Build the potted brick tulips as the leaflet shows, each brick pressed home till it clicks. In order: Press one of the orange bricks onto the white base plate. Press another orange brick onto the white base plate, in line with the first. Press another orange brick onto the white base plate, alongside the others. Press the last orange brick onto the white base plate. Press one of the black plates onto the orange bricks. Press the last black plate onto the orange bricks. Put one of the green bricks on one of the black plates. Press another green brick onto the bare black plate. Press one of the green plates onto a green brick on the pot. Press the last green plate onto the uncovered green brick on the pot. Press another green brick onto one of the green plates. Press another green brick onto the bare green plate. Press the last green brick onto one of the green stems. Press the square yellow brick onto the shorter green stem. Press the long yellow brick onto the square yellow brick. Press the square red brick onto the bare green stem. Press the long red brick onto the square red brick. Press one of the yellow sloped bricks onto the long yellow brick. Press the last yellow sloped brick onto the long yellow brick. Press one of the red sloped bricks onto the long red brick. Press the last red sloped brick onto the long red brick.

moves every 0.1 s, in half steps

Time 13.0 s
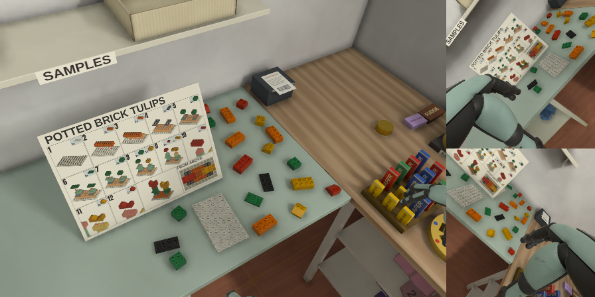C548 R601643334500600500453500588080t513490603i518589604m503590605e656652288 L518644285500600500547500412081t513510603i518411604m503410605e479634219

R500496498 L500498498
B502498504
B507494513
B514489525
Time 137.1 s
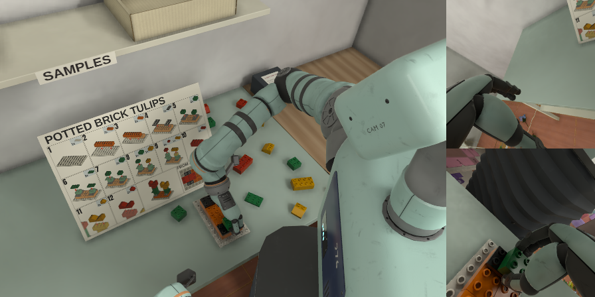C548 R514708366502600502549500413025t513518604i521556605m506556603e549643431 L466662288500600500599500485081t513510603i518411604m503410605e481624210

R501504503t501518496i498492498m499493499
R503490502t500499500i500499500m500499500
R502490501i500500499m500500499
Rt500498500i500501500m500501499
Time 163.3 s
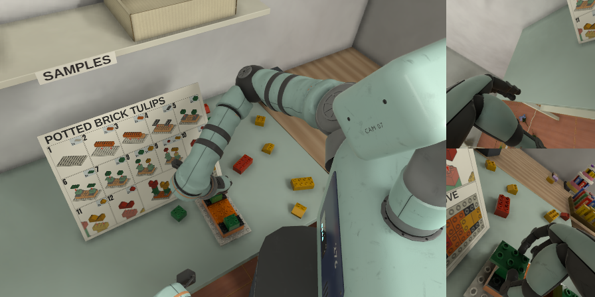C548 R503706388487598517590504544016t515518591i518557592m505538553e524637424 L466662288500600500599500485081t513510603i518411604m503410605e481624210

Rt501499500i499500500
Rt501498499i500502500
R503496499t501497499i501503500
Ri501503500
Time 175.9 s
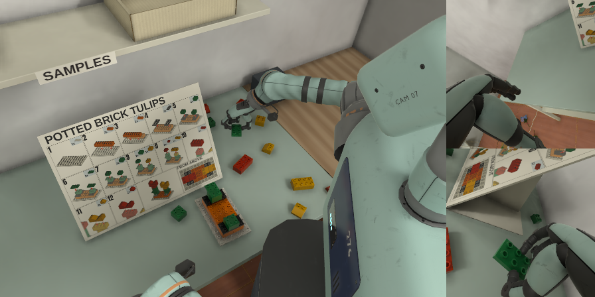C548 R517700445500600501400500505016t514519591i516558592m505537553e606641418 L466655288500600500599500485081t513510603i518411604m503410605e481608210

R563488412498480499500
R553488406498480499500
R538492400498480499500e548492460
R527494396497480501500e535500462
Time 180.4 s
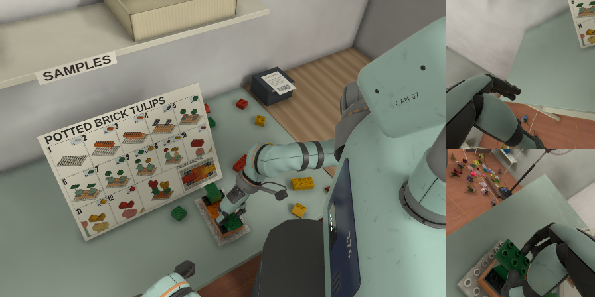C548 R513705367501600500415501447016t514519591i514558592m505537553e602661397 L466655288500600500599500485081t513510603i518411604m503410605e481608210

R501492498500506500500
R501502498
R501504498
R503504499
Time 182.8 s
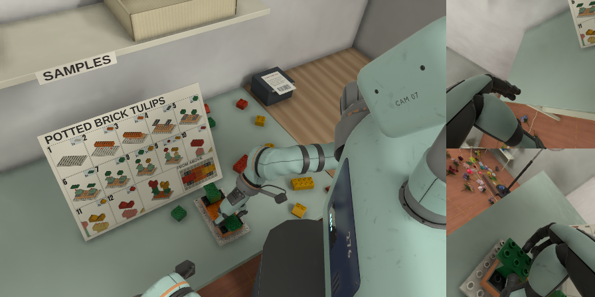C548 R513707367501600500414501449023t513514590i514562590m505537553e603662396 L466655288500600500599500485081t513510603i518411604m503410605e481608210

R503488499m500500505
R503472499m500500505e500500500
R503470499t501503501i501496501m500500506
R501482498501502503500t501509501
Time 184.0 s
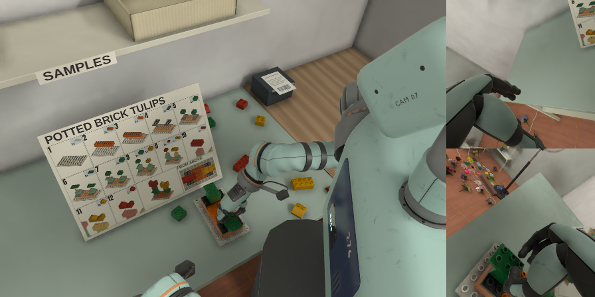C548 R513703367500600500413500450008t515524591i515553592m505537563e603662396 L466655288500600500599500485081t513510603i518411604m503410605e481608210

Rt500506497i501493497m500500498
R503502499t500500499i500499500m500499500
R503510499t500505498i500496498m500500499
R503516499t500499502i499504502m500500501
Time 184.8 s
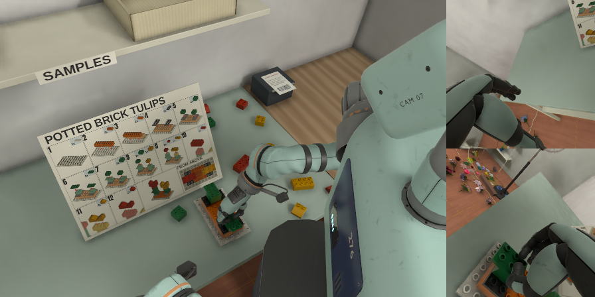C548 R513705367500600500413499450001t515529588i516549588m505537562e603662395 L467655288500600500599500485081t513510603i518411604m503410605e481608210

Rt500496505i498507506
Ri498508506
R502510501t500495506i498509507
R502496501i498510507
R502482501t500488506i497516506
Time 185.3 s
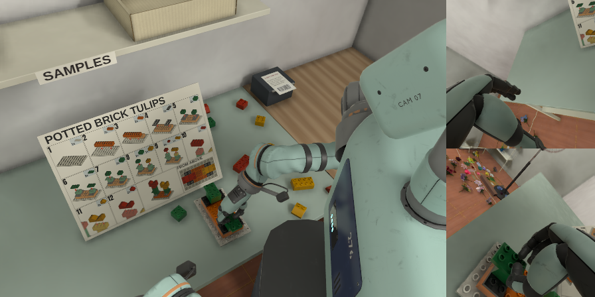C548 R513704367500600500413500450004t514528591i515552592m505537562e603662396 L467655288500600500599500485081t513510603i518411604m503410605e481608210

R500474500500500500500t500488504i498515504
R500476500t500495499i500503498
Rt500501497i501495497
R503494499t500504497i501493497
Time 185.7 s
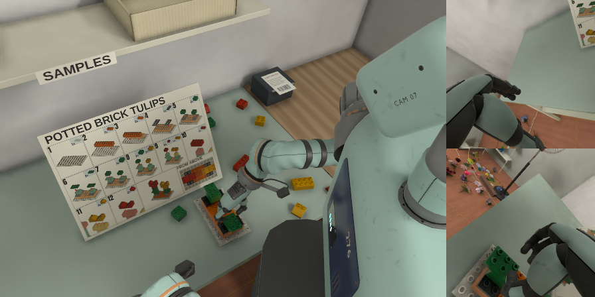C548 R513700367500600500413500450017t514519593i514561593m505537562e603661397 L466655288500600500599500485081t513510603i518411604m503410605e481608210

Rt500503498
hold
R502492501
R503482499
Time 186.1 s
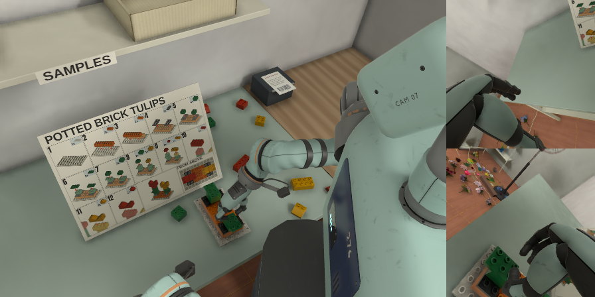C548 R513700367500600500413500450012t514522591i514557592m505537562e603661397 L466655288500600500599500485081t513510603i518411604m503410605e481608210

R501482498
hold
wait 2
Ri500501502
Rt500495507i500507508m500501510
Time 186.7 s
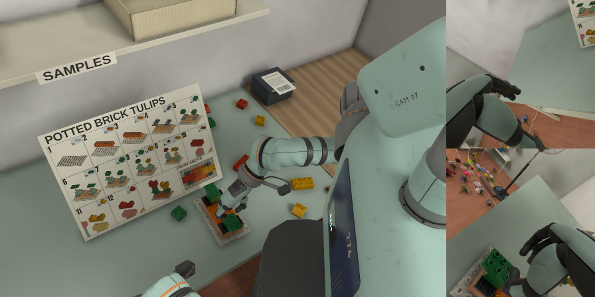C548 R513698367500600500413500450013t514522591i514558593m505537563e602661398 L466655288500600500599500485081t513510603i518411604m503410605e481608210

Rt500483513i501519513m499510528
Rt500474512i504527510m499535540
R503496499t500472506i505523504m500546533
Rt499482501i505512500m501543516
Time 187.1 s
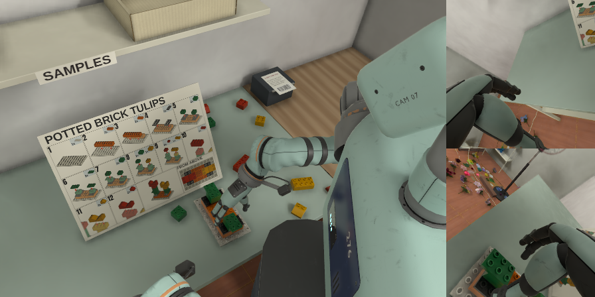C548 R513698367500600500413500450072t514494604i518587605m504572605e602661398 L466655288500600500599500485081t513510603i518411604m503410605e481608210

Rt498491499i503505499m501525503
Rm501512499
hold
R495486502500498500500t500509501i500494501m500494500e491502504
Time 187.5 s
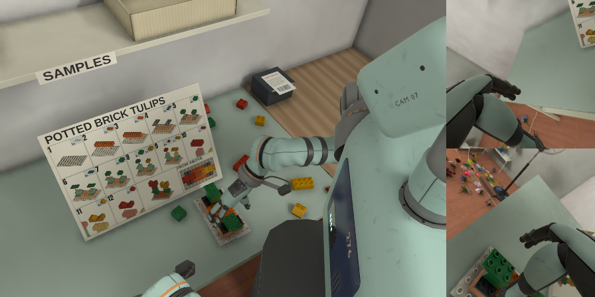C548 R513698367500600500413500450080t513490603i520589604m505589605e602661398 L466655288500600500599500485081t513510603i518411604m503410605e481608210

R486468504500492500500t500511501i500489501m500488500e473500524
R466464511500486500500t500513501i500488501m500488500e445500545
R436474519500482500500t500512500i500489500m500489500e415502553
R416492526500480500500t500511500i500489500m500489500e400502547
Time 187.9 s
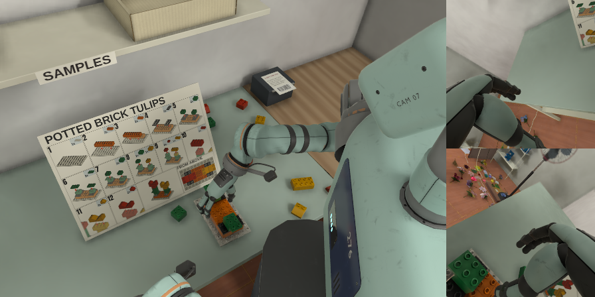C548 R502692370500600500420500440057t513505605i520574606m505575605e590661406 L466655288500600500599500485081t513510603i518411604m503410605e481608210

R407512530500478500500t500507500i500498500m500496500e399502533
R411530528500478500500t500502500i501500500m500499500e408504517
R419540526499478502500t500501500i500497500m500498500e418506502
R436546519499480502500t500509499i500494499m500494499
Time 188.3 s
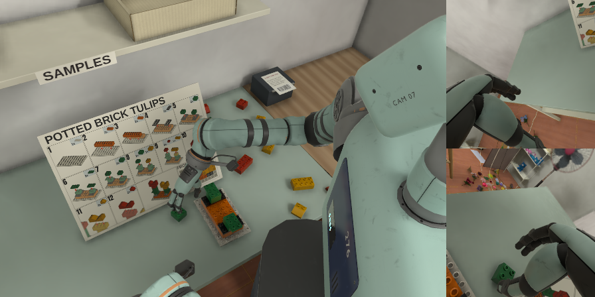C548 R485698376501600500430500429049t513509605i520572606m505571605e569662411 L466655288500600500599500485081t513510603i518411604m503410605e481608210

R459550511501484503500t500501500i500500499m500498500
R481538505501490503500t500502500i500499500m500498500
R495514502t500497500m500501500
Rt500498500
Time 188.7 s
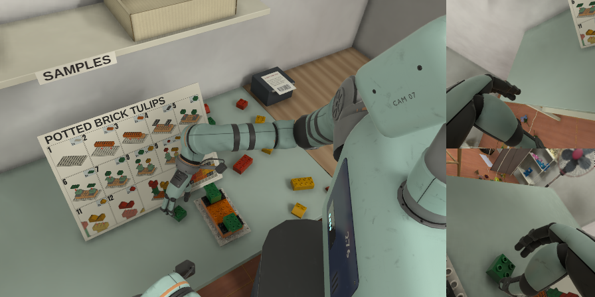C548 R478706378500600499436500423044t513512604i520568605m505568605e563663409 L466655288500600500599500485081t513510603i518411604m503410605e481608210

hold
hold
R500508496
R498520495503502499500
R500526496
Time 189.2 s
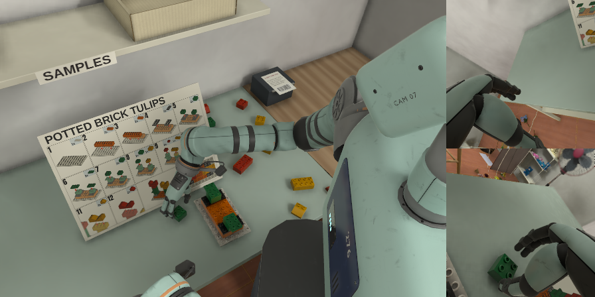C548 R478709378500600500436500424044t513511604i520568605m505568605e563664408 L466655288500600500599500485081t513510603i518411604m503410605e481608210

R501526498500502500500t500503500i500497500m500498500
R500520500t500505500i500495500m500495500
R503514499i500495500
R503506499t500504500i500495500m500495500
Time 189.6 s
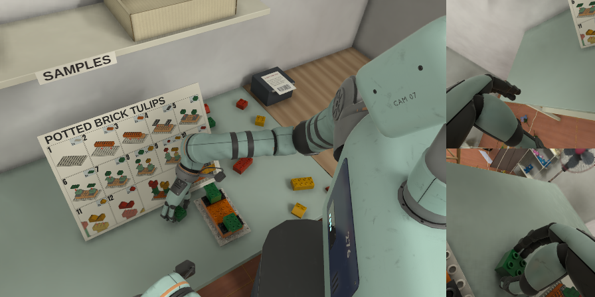C548 R478714377500600500435500424037t513515604i520564605m505565605e563665406 L466655288500600500599500485081t513510603i518411604m503410605e481608210

Rt500504500i500495500m500496500
Rt500504500i500495500m500496500
Rt500504500i500494500m500496500
Rt500499500i500499500m500496500
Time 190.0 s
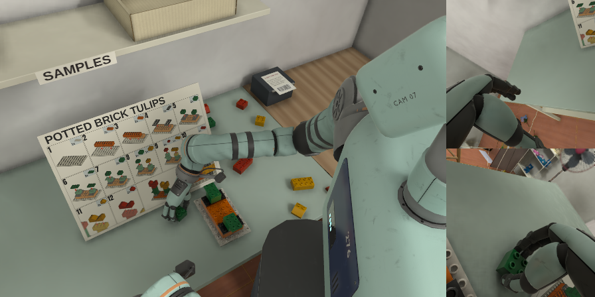C548 R478715377500600500435500424029t513518605i520559606m505560605e563665406 L466655288500600500599500485081t513510603i518411604m503410605e481608210

Rt500501500i500499500m501500500
Rt501511498i499494499m500497499
Rt502522494i499489497m500493497
R501494498t503528491i498486496m499488496
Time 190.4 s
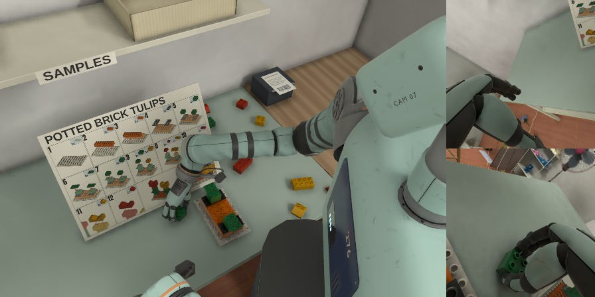C548 R478714377500600500435500424027t513519604i520558606m506559605e563665406 L466655288500600500599500485081t513510603i518411604m503410605e481608210

R503476499500504500500m499488496
R506454501500508500500i498485495m499487496e507494508
R516438504500514500500t502526491e520492513
R531430510500518500500e533486523
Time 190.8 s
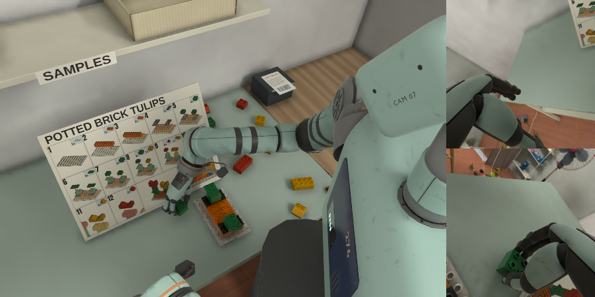C548 R480706378501600500430501428026t513519604i519558605m505558605e566664408 L466655288500600500599500485081t513510603i518411604m503410605e481608210

R551432519500522500500e554480526
R569442525498524499500e572476522
R578462528498524499500e585476511
R580482529501522498500e590480500
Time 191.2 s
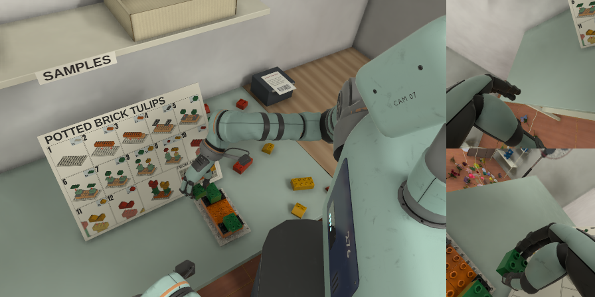C548 R493694383500600500419500442026t513519604i519558605m505558605e581659412 L466655288500600500599500485081t513510603i518411604m503410605e481608210

R564502525501520498500
R544516516498516499500
R525512509
hold
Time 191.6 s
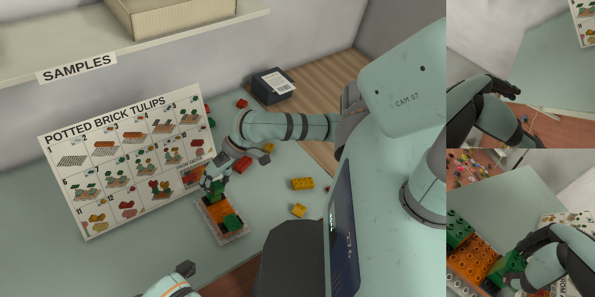C548 R504696387501600499413500451026t513519604i519558605m505558605e594657409 L466655288500600500599500485081t513510603i518411604m503410605e481608210

hold
hold
R497506498
R491516500500498500500
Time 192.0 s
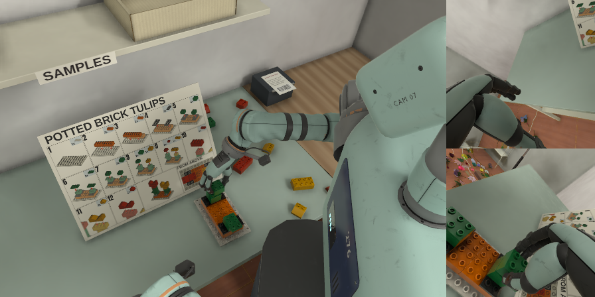C548 R503697387501600499413501451026t513519604i519558605m505558605e594657409 L466655288500600500599500485081t513510603i518411604m503410605e481608210

R490514501
R493508501
R497502498
hold
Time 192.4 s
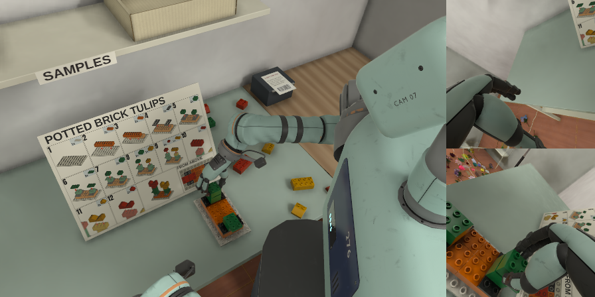C548 R501699388501600499413501451026t513519604i519557605m505558605e592659409 L466655288500600500599500485081t513510603i518411604m503410605e481608210

hold
R503504499t503531488i499484495m500486494
R503510499t503533486i498482494m500485493
R503514499t504534486
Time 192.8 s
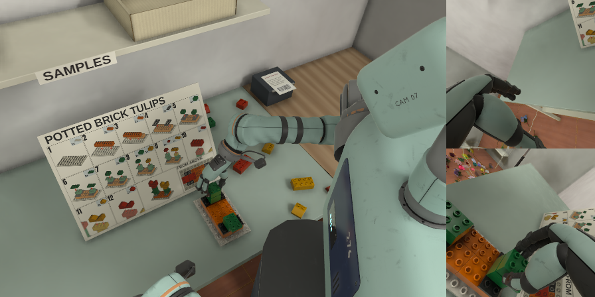C548 R501700387501600499413501451025t513520604i520557605m505558605e592659409 L466655288500600500599500485081t513510603i518411604m503410605e481608210

R502518501m499485494
R502516501
hold
hold
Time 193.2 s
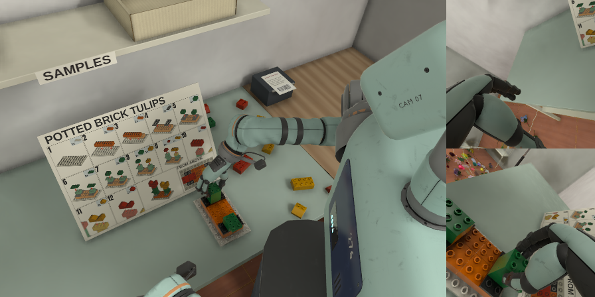C548 R501701387501600499413500451025t512520604i519557605m505558604e592659408 L467655288500600500599500485081t513510603i518411604m503410605e481608210

hold
R502504501t502518495i499491498m500492498
R502496501t500501500i500500501m500499500
R502496501t500499500i500501500m500501500
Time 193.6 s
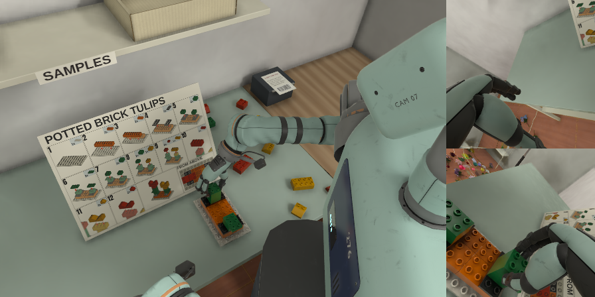C548 R501700387501600499413501450027t513519604i519558606m505558605e592659409 L466655288500600500599500485081t513510603i518411604m503410605e481608210

Rt500499500i500501500m500501500
Rt500499499i500502499m500502499
Rt500498500i500503500m500502500
Rt500494500i500506500m500507500
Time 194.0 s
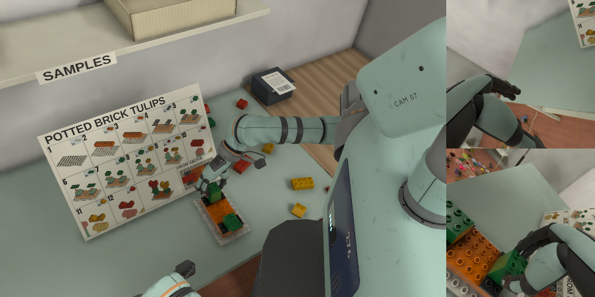C548 R501700388501600499413501451031t512516604i519560605m505561604e592659409 L466655288500600500599500485081t513510603i518411604m503410605e481608210

Rt500496500i500504500m500506501
R501494498t500498500m500503501
R503472499t500501500i501501500e498496503
R505452503500504500500
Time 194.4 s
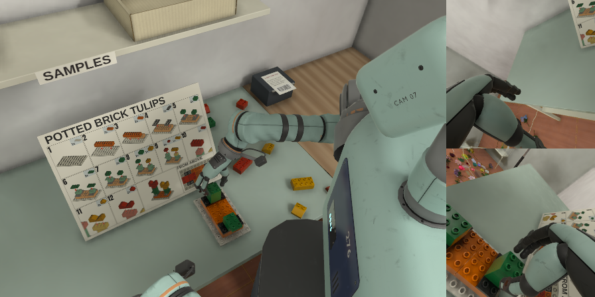C548 R501696388501600499413501451039t512513604i520564605m505565605e592658409 L466655288500600500599500485081t513510603i518411604m503410605e481608210

R520450521498516499500
R537456541497530498500t500498500i500503500m500502500
R542470556496534500500t500497500m500503500
R542484565496534500500i500503500e553480486
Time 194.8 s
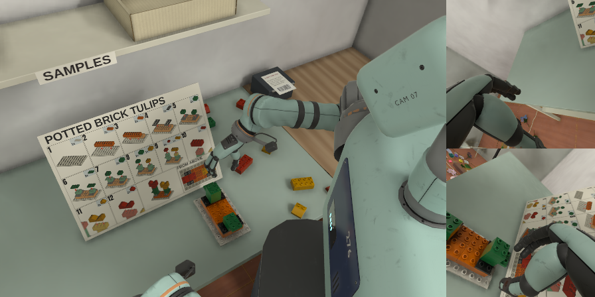C548 R509689398502600496404500471042t512512604i520567605m505567605e601652411 L466655288500600500599500485081t513510603i518411604m503410605e481608210

R536492571497536498500e545486482
R532496573497536498500e537488484
R527500575497536501500
R521502576497536501500
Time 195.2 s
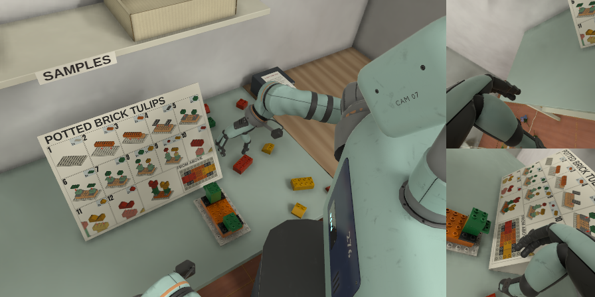C548 R515689415500600492400500499044t512511604i520568605m505568605e609649407 L466655288500600500599500485081t513510603i518411604m503410605e481608210

R516504578497536501500
R509506578497534501500e496508495
R503510577497534501500
R494512577497536501500
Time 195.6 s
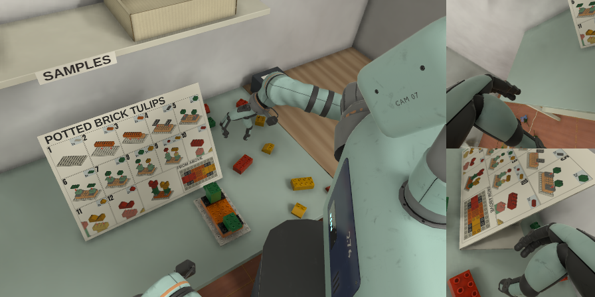C548 R516691432497599489403500526044t512511604i520568605m505568605e609650407 L466655288500600500599500485081t513510603i518411604m503410605e481608210

R487512576497536501500
R481514574497536501500
R478516572499536502500e453524506
R472516569498536503500e447528505
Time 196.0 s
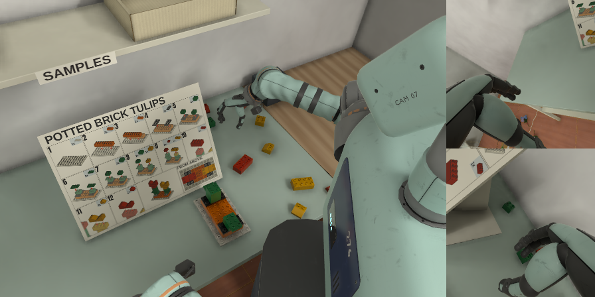C548 R512695449493599487414500551044t512511604i520568605m505568605e601654409 L466655288500600500599500485081t513510603i518411604m503410605e481608210

R466518566498534503500e442526506
R460522563499536502500
R456524558499536502500
R455526552500534504500
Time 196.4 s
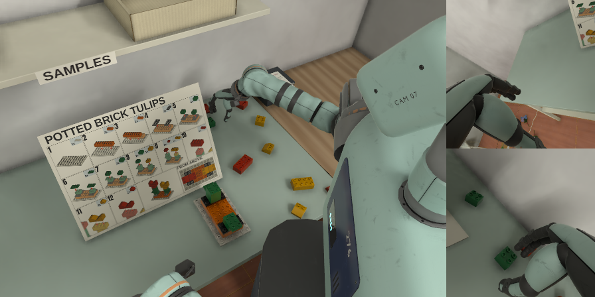C548 R504700462488598487429501570044t512511604i520568605m505568605e587659411 L466655288500600500599500485081t513510603i518411604m503410605e481608210

R461530540500532504500
R469532526501526503500
R481520513502514501500
hold
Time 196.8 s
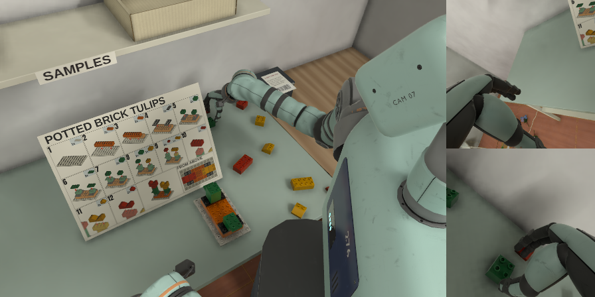C548 R497707469483598489443500582044t512511604i520568605m505568605e577662410 L466655288500600500599500485081t513510603i518411604m503410605e481608210

hold
hold
hold
hold
R499496497
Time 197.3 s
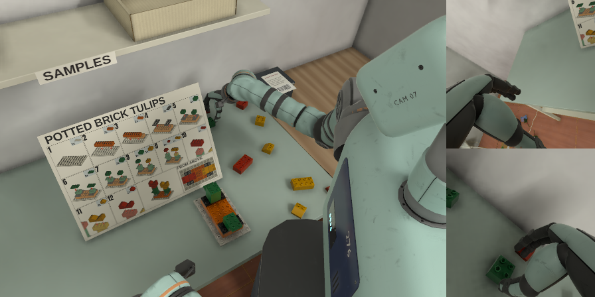C548 R497707469483598489443500582044t512511604i520568605m505568605e576662410 L466655288500600500599500485081t513510603i518411604m503410605e481608210

hold
hold
hold
R501508498500502500500
R498518499
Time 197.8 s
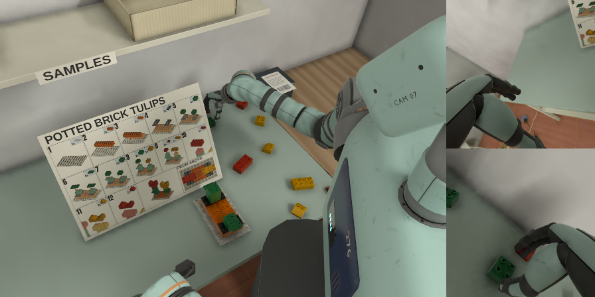C548 R497708469484598489443500582044t512511604i520568605m505568605e576662409 L466655288500600500599500485081t513510603i518411604m503410605e481608210

R497524498500502500500
R496526495t500504500i500497500m500497500
R498520495t500506500i500495500m500495500
R500512496i500495500
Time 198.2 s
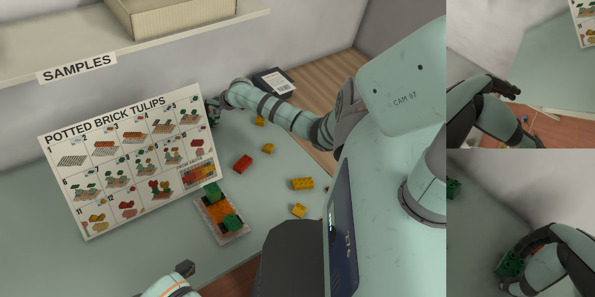C548 R496713469484598489444500583039t512514604i520566606m505566605e574663408 L466655288500600500599500485081t513510603i518411604m503410605e481608210

R499504497t500505500i500495500m500495500
R501500498t500504500i500494500m500495500
Rt500504500i500494500m500495500
Rt500504500i500494500m500495500
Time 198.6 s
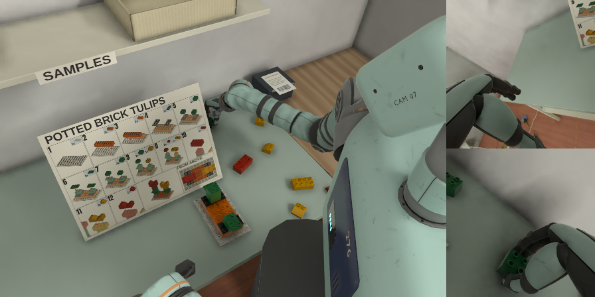C548 R496715468483598489444500583030t512518605i520560606m505561605e574664408 L466655288500600500599500485081t513510603i518411604m503410605e481608210

Ri500497499m500498499
Rt501515496i499493498m500494497
Rt503525492i498489497m500490496
Rt503527491i498488497m500489496
